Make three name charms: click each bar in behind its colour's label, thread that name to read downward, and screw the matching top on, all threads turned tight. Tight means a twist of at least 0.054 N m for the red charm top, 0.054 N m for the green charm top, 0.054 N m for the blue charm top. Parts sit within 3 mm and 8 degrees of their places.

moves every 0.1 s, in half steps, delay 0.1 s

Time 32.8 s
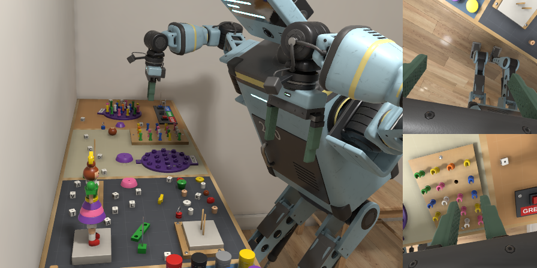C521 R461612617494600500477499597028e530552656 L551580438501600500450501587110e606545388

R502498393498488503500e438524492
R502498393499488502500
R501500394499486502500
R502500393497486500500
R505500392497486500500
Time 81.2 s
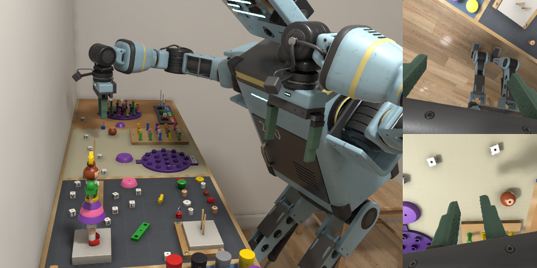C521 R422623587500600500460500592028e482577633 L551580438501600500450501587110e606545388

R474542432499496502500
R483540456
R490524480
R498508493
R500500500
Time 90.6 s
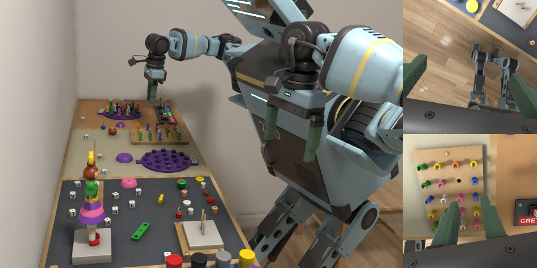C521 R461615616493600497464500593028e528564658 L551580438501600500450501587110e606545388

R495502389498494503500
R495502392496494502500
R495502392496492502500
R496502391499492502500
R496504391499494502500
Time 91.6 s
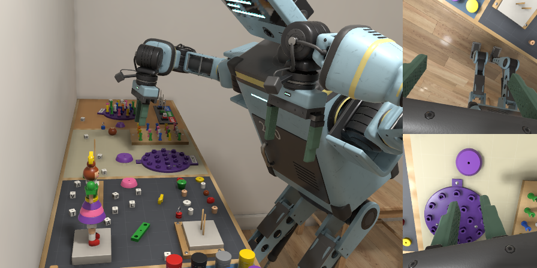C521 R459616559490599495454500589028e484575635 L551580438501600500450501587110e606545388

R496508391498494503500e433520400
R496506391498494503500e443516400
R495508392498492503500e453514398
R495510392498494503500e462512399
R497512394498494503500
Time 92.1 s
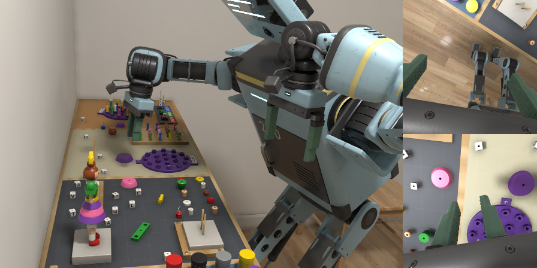C521 R457618526487599493448499585028e464581602 L551580438501600500450501587110e606545388

R497510394498494503500
R496512391498494503500
R496516391498494503500
R497518394498492503500
R495520395498492503500e504500404
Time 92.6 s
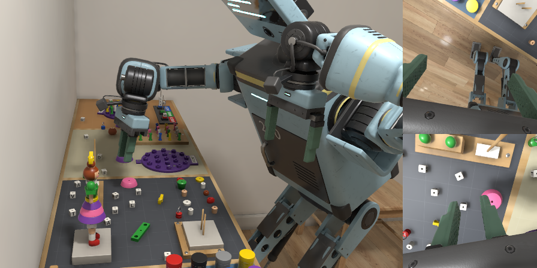C521 R456622497485598491443499582028e460584574 L551580438501600500450501587110e606545388

R495522395498494503500
R496526398498494503500
R497532404498494503500
R496534424497496500500
R496532446497496500500
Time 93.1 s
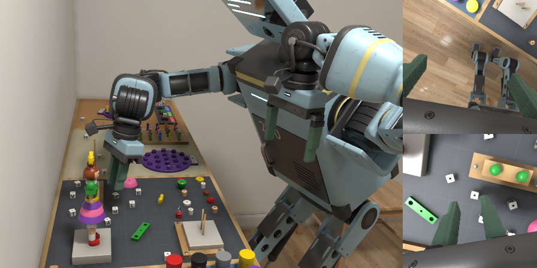C521 R455629469483598489438499579028e465585550 L551580438501600500450501587110e606545388

R497520472
hold
hold
hold
R495522496500498500500
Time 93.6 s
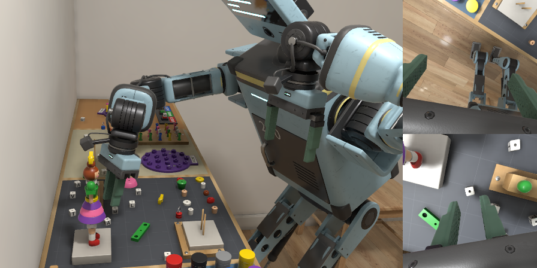C521 R454632464483598488437499578028e466586547 L551580438501600500450501587110e606545388

R492542494
R492552494500498500500
R492548494e504516498
R495538496500498500500
R497524498
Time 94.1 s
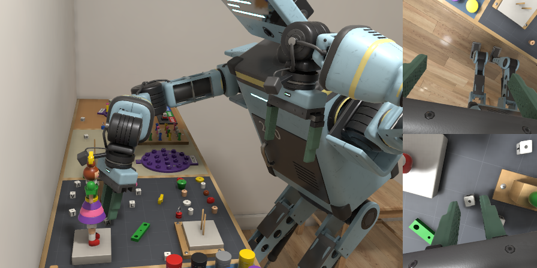C521 R452643463484598488436499577028e468591546 L551580438501600500450501587110e606545388

hold
R498504499
hold
R500500500500500500479
hold
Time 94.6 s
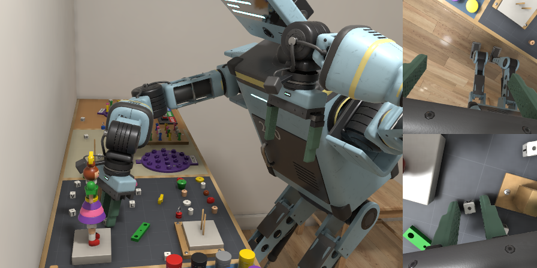C521 R452645462484598487436499577027e468592546 L551580438501600500450501587110e606545388

hold
hold
hold
hold
R503468510
R506436525500502500500
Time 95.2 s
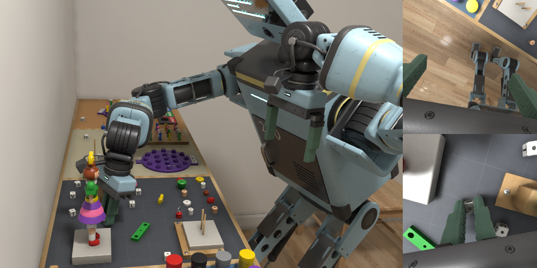C521 R452643463484598488436499577013e467591547 L551580438501600500450501587110e606545388

R504432554500504500500
R499446583500506500500
R497460599500506500500e475484594
R499468603500506500500e481484596
R499476606501508498500e488488597
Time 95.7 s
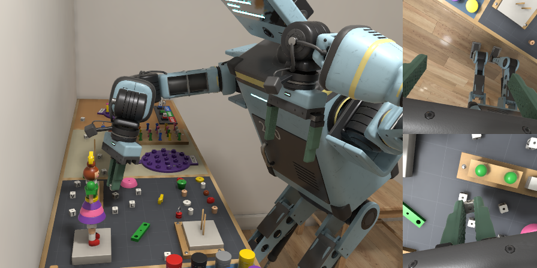C521 R452629484482598487439499580013e461586567 L551580438501600500450501587110e606545388

R500480607501508498500
R499482606501506498500
R499484608501506498500
R499484608501506498500
R502488608501506498500
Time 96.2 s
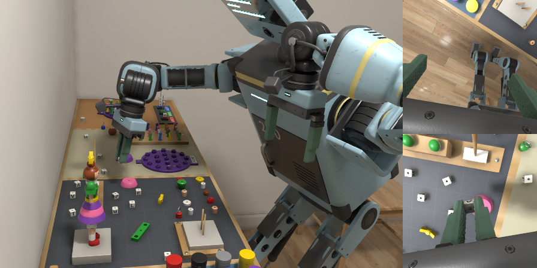C521 R453624514482598489445500583013e463584595 L551580438501600500450500587110e606545388

R500488607500506500500e531484603
R502488608500506500500e540480605
R500488607500506500500e546478597
R502492605501508498500e555478601
R503492606501506498500
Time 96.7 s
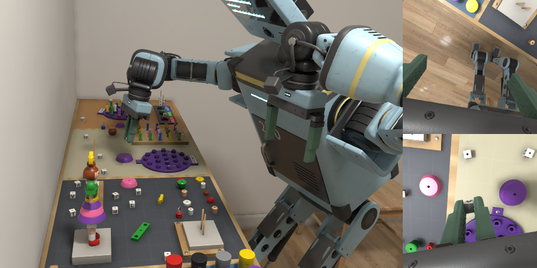C521 R453621543482598490450500587013e474579624 L551580438501600500450501587110e606545388

R502490608500506500500
R502494608500506500500
R503494606501506498500
R503494606503506500500
R503494606502506501500
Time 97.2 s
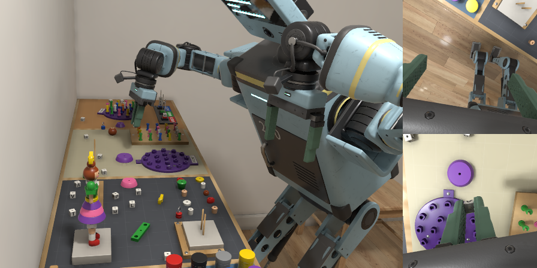C521 R455619572482598491455500589013e497571646 L551580438501600500450501587110e606545388

R503492606500508500500
R504494609500508500500e600478545
R505496608500506500500
R505496608500506500500
R505496608501506498500
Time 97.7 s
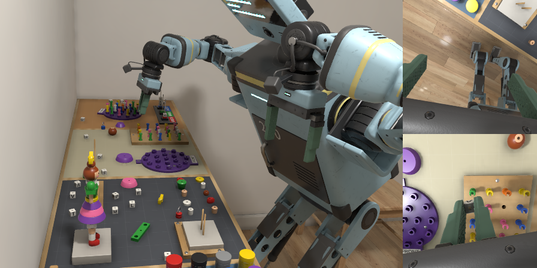C521 R456617602481598491460501592013e524565658 L551580438501600500450501587110e606545388

R506496606501506498500
R506496606500508500500e569492508
R506496609502508501500e563500506
R508498607502506501500e552500502
R506498606501506498500e540498501
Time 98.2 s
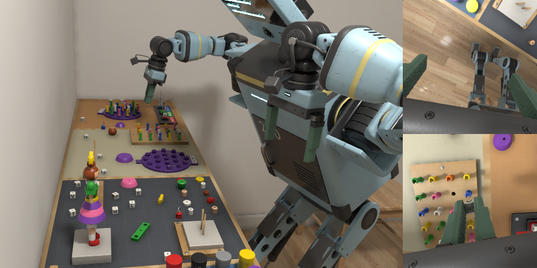C521 R458617631480598492466501594013e542562660 L551580438501600500450501587110e606545388

R508498607501506498500e533500500
R508498607500506500500e526500500
R508500607502506501500e518500499
R508500607502508501500e513504500
R508498607500508500500e504508501
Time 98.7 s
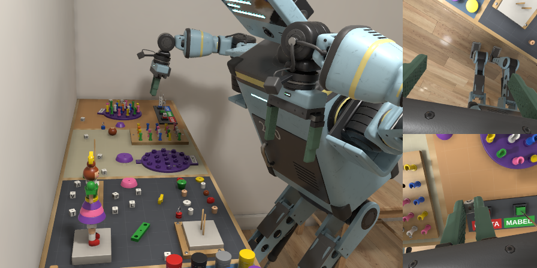C521 R461616660480598493472501596013e548563659 L551580438501600500450501587110e606545388

R509500609500506500500
R510502607503506500500
R510502607503506500500
R509502603500506500500
R508506597500506500500
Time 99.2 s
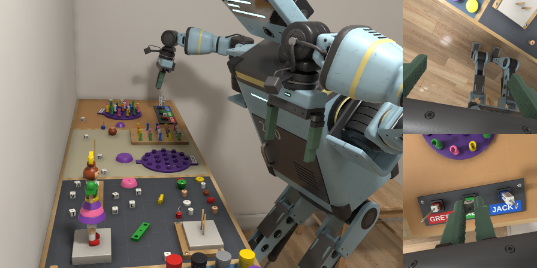C521 R464617689480598494477501597013e544565660 L551580438501600500450501587110e606545388

R507512576503506500500
R505516552
R502510524
R499504507
hold
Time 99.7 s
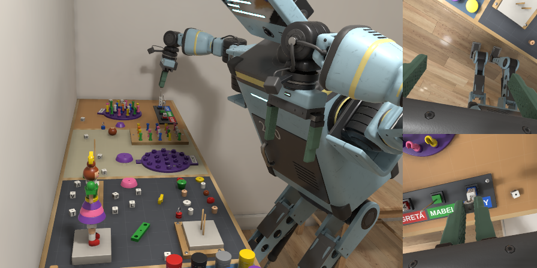C521 R465619702480598496480500598013e539566660 L551580438501600500450501587110e606545388

R498500499
hold
R498506499
R498512499
R498514499
R500514500
R500514500
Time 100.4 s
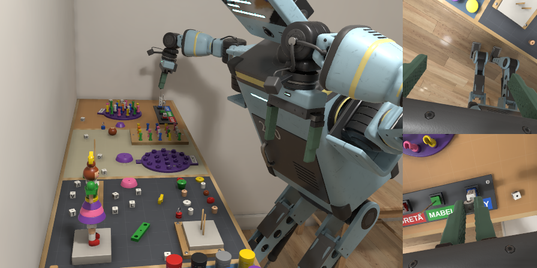C521 R465621701480598496480500598013e539567660 L551580438501600500450501587110e606545388

R500514500
hold
hold
R500500500
hold
R500504500
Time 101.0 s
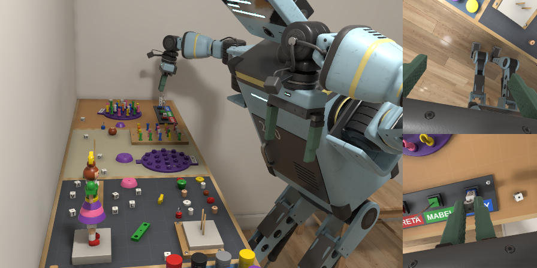C521 R465624701480598496480500598013e539568660 L551580438501600500450501587110e606545388

R498524499
R498542499
R497532500
R497512500499500502515
R498502499
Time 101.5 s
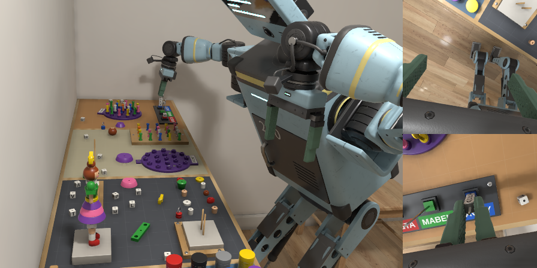C521 R465630701479598495480501598021e539570660 L551580438501600500450501587110e606545388

hold
hold
hold
hold
R500464500
R499432492
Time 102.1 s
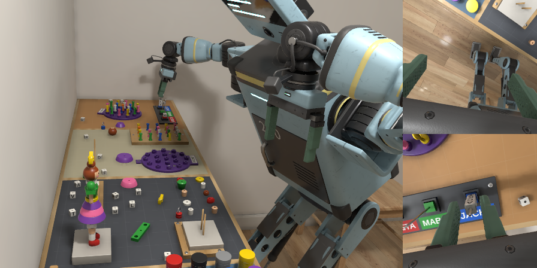C521 R465630701479598495480501598028e539570660 L551580438501600500450501587110e606545388

R499438456500500497500e521480499
R497460416501500496500
R494476397
R495486392500500497500
R495490389500500497500
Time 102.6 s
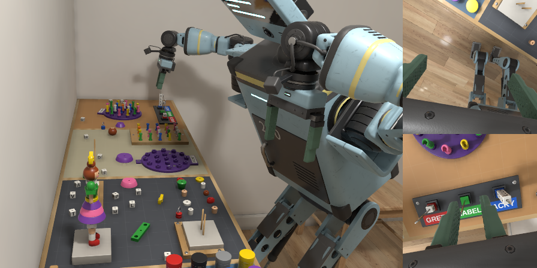C521 R464617683481598496480500598028e545564660 L551580438501600500450501587110e606545388

R495492389500500497500
R495496389500500497500e503496500
R496496391498500496500
R495496389498500496500
R496498391
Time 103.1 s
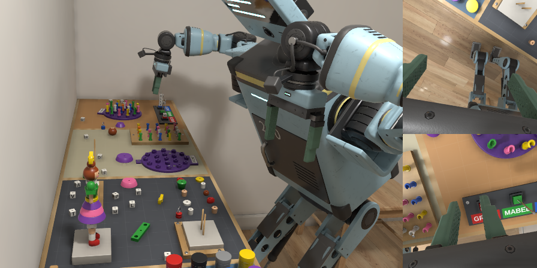C521 R462615651484599497481500598028e547560659 L551580438501600500450501587110e606545388

R498500389500500497500
R498500392500500497500e460502499
R498500392500500497500e454508500
R499500390500500497500e444506497
R498500392500500497500e434508494
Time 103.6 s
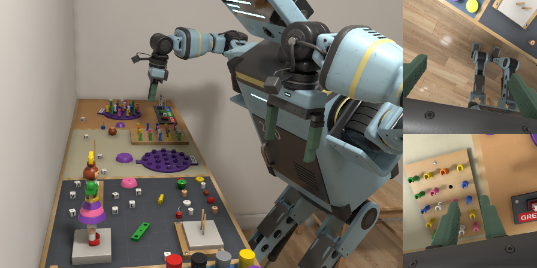C521 R461614621487599498481500598028e536560659 L551580438501600500450501587110e606545388

R498502392500500497500e426510491
R501504392500500497500e417516483
R501504392498500496500e409522477
R501502392498500496500e401530468
R501504392500500497500
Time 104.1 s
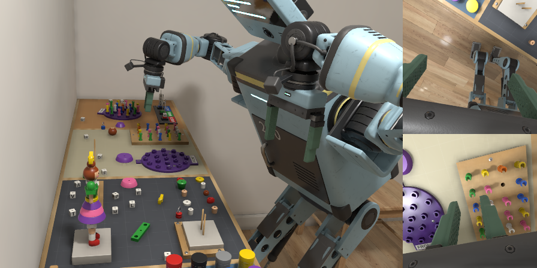C521 R461615591490599498481500598028e512565654 L551579438501600500450501587110e606545388

R501506392500500497500
R502506390500500497500
R501506392500500497500
R502506393501500496500
R504508391e413534407
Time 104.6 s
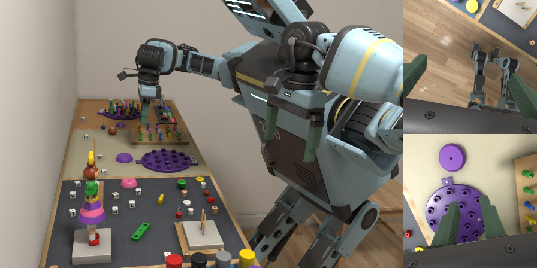C521 R461616564493600499481500598028e489575640 L551580438501600500450501587110e606545388

R505510390
R504510391500500497500
R505512392501500496500
R505512392e451506394
R505514392500500497500e462494399
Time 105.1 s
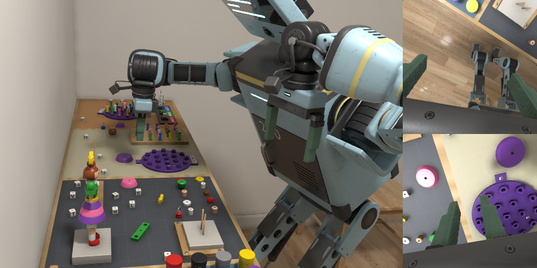C521 R462620532495600500481499598028e466583606 L551580438501600500450501587110e606545388

R505514392e470500395
R506518391500500497500e478508394
R507522394
R507522394500500497500
R507530399
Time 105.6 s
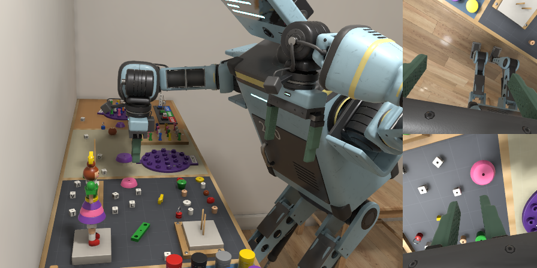C521 R463625503498600501481499598028e461585577 L551580438501600500450501587110e606545388

R507534407500500497500
R506536424
R505534445
R501520473
hold
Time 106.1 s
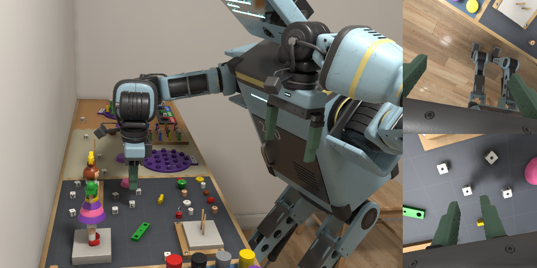C521 R464633485499600501481499598028e463589561 L551580438501600500450501587110e606545388

R499500502
hold
R500504500
R500522500498498499500
R500540500498496499500
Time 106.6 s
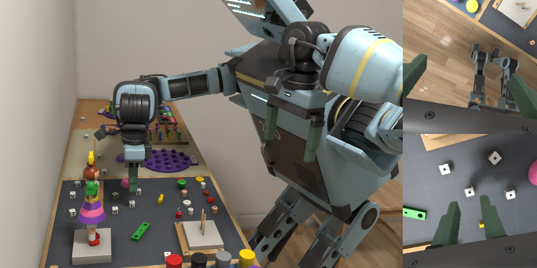C521 R464635485499600500480499598028e463590561 L551580438501600500450501587110e606545388

R500550500500496500500
R500548500e503516502
R500538500
R500524500
R500512500
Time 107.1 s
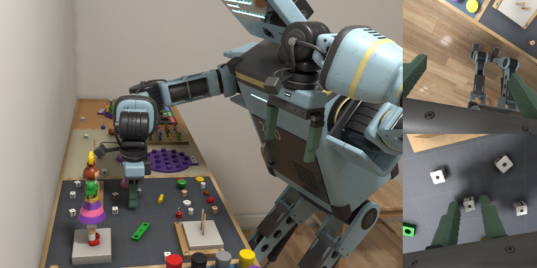C521 R464645485499600501479499598028e464594561 L551580438501600500450501587110e606545388

hold
hold
R500500500500500500479
hold
hold
hold
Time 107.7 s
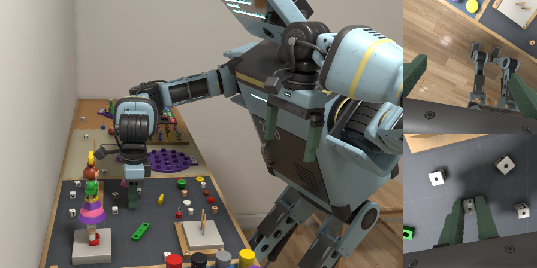C521 R464646485499600500479499598013e464595561 L551580438501600500450501587110e606545388

hold
hold
R501464508
R501432521
R498428552
R499442583
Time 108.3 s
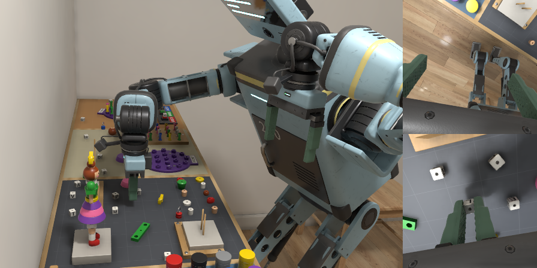C521 R464637488499600500478500598013e462591566 L551580438501600500450501587110e606545388

R498454600e490476594
R499466606e497478602
R499474608e505484605
R500478611e513486607
R500480611e522484608
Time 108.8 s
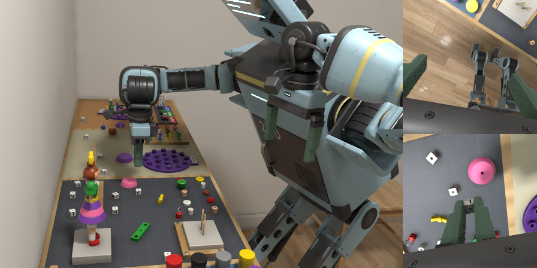C521 R464626516499600500479500598013e462585594 L551580438501600500450500587110e606545388

R501482610
R500484611
R501486610
R501488610
R501490612
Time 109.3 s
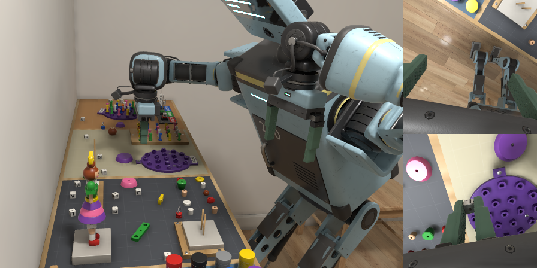C521 R465622546499600500479500598013e475580624 L551580438501600500450500587110e606545388

R501490612
R501490610
R501490610
R501492610
R501494610
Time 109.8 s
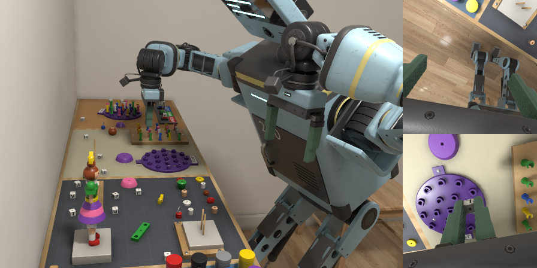C521 R465619576500600499479500598013e500570648 L551580438501600500450500587110e606545388

R501494610e602472551
R502494611e597476538
R501494612e595474528
R502496611e584480520
R502494611
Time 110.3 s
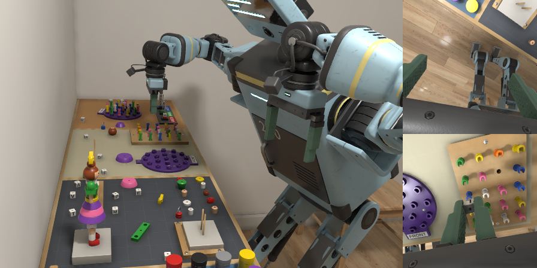C521 R466618606500600499479501598013e526563658 L551580438501600500450501587110e606545388

R502496611
R502498611501502498500
R502498611e550496504
R502498611e542500502
R502498611e530500501
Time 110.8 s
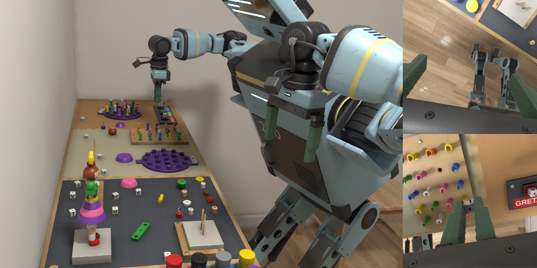C521 R467617637500600499480501598013e541561659 L551580438501600500450501587110e606545388

R502498611e523500500
R502500611e516498499
R504502609502500501500e507502501
R504504609e499506502
R503506601
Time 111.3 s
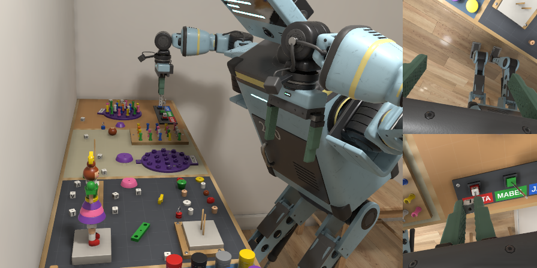C521 R469617667500600499480501598013e545561659 L551580438501600500450501587110e606545388

R501512580
R499516553
R500512526
R499504507
hold
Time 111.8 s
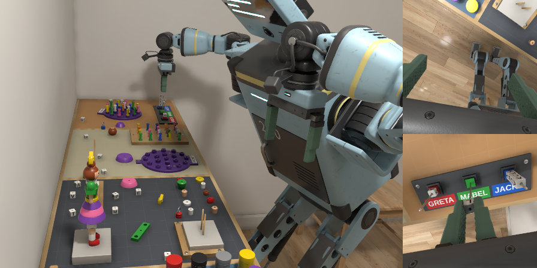C521 R469620683500600499480501598013e542562659 L551580438501600500450501587110e606545388

hold
hold
R500506497
R500512497
R500514500
R500514500
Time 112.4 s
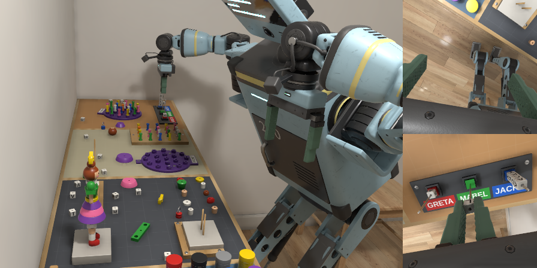C521 R469622682500600499480501598013e542562660 L551580438501600500450501587110e606545388

R500514500
R500514500
hold
hold
hold
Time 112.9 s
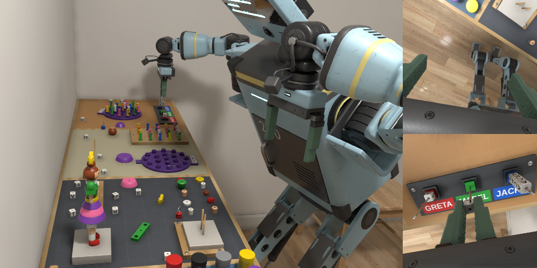C521 R469625682500600499480501598013e542563660 L551580438501600500450501587110e606545388

R500524500
R500550500
R498560499e497518500
R498558499e494518501
R498548499e494516501
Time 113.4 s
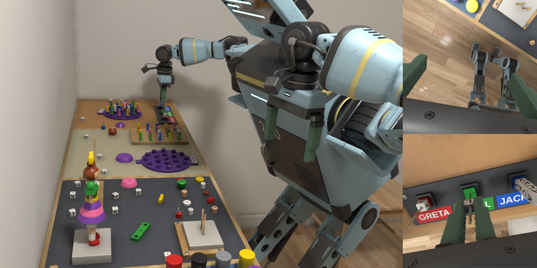C521 R469636682500600499480501598013e541566660 L551580438501600500450501587110e606545388

R498536499
R498520499
R498508499500500500515
hold
hold
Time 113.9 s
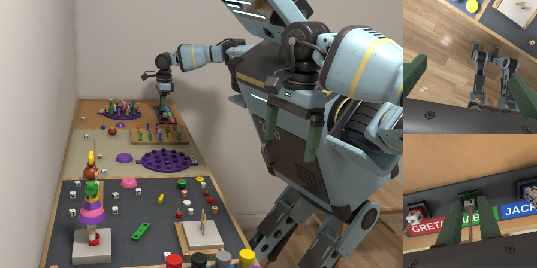C521 R469641682500600499480501598027e540568660 L551580438501600500450501587110e606545388

hold
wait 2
R500464500
R501428498
R501406496
R498406486
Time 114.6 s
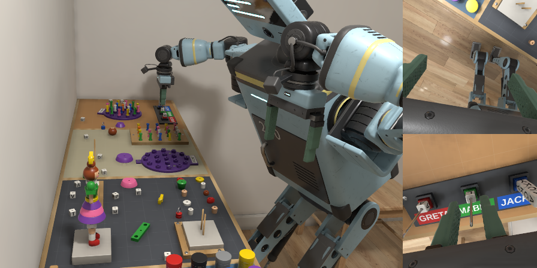C521 R469628682500600499480501598028e542564660 L551580438501600500450501587110e606545388

R492430451500496503500e511486499
R488458415500494503500e513494500
R486474398499494502500e503496500
R484480394499494502500e496496499
R484484394498494503500
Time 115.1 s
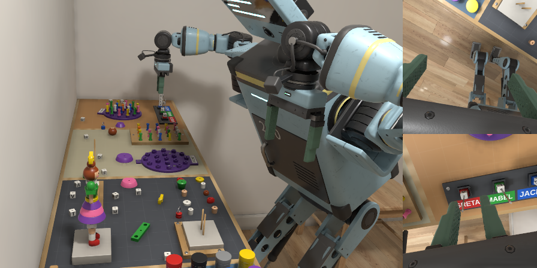C521 R466616663498600499476500597028e544561659 L551580438501600500450501587110e606545388

R484484394498494503500
R484486394498494503500
R484488394498494503500
R483488395498494503500e456510498
R484488394499494502500e448514498
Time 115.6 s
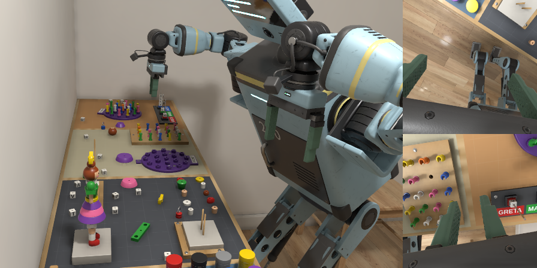C521 R461612632495600498470500595028e536561659 L551580438501600500450501587110e606545388

R484488394499494502500e439512493
R484488394498492503500
R485488395498492503500
R485490395498494503500
R484490394498494503500
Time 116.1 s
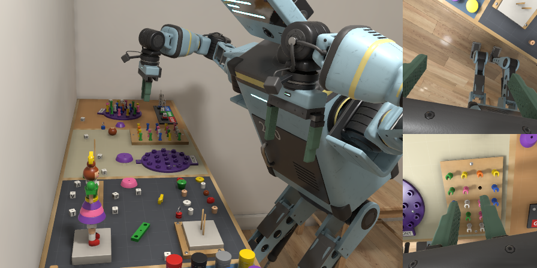C521 R457608603492600497464500593028e517565655 L551580438501600500450501587110e606545388

R483490395499494502500
R484490394499494502500
R484490394498494503500
R484490394498494503500
R484492394498494503500e413524430
